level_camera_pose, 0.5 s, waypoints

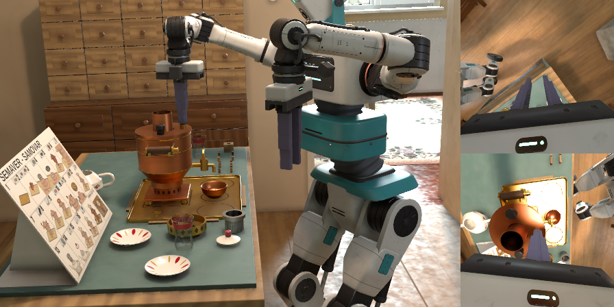R -156 416 1811, -1 100 0, 96 0 -26, 0. L 108 390 1269, 0 100 0, -49 -1 -87, 31. Base. Camera 675, -1 28 96, 100 4 0
R461604703499600500596500474000 L527598567500600500451499413031 B500500500

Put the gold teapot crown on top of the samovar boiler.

R464598695499600498595500468000 L527597567500600500451500413031
